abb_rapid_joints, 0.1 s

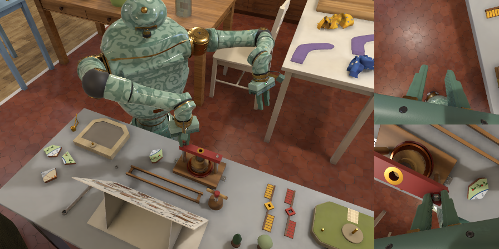R joints 131 7 -121 98 137 -73 107, 471 -7 150, 1 0 -100, -17 -99 0, 16. L joints 85 78 -59 125 114 -112 94, 473 373 202, 34 8 -94, 21 -98 0, 30. Torso joints 228. Base. Camera 1106 -293 1008, -61 29 -73, 44 90 -1
T_ROB_R: MoveAbsJ [130.9,7.3,-120.6,98.2,137.1,-73.4,107.1], vmax, fine, tool0;
T_ROB_R: g_MoveTo 16.0;
T_ROB_L: MoveAbsJ [84.8,78.1,-59.2,125.5,113.8,-112.2,93.7], vmax, fine, tool0;
T_ROB_L: g_MoveTo 30.0;
Set_torso [228.1];
Set_base [0.0,0.0,0.0];

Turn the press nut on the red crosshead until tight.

T_ROB_R: MoveAbsJ [131.0,7.4,-120.7,98.5,136.7,-73.2,107.2], vmax, fine, tool0;
T_ROB_R: g_MoveTo 23.4;
